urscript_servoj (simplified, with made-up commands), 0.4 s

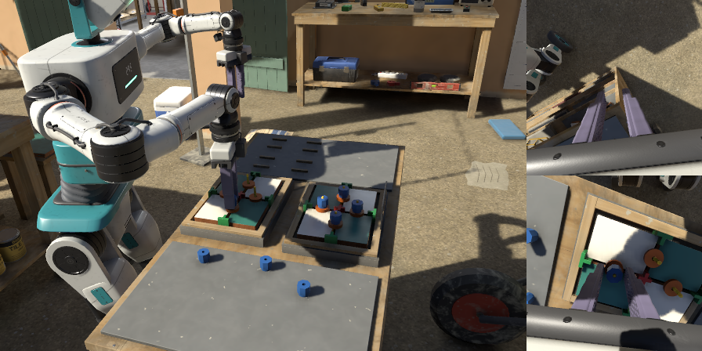R joints 89 48 -90 114 -90 89 -109, 413 -193 69, 0 1 -100, 9 100 1, 36. L joints 102 82 -93 113 95 -98 -6, 377 411 126, 0 0 -100, 60 80 0, 29. Torso joints 366. Camera 556 -1146 659, -6 87 -48, 100 4 -4
right: servoj([1.5613, 0.8457, -1.5684, 1.9925, -1.5772, 1.5617, -1.9024])
right: rq_move(183)
left: servoj([1.7788, 1.4357, -1.6178, 1.9655, 1.6579, -1.7040, -0.1079])
left: rq_move(197)
set_torso([0.366])

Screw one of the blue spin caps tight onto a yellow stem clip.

right: servoj([1.5477, 0.8430, -1.5527, 1.9936, -1.5862, 1.5743, -2.6476])
right: rq_move(255)
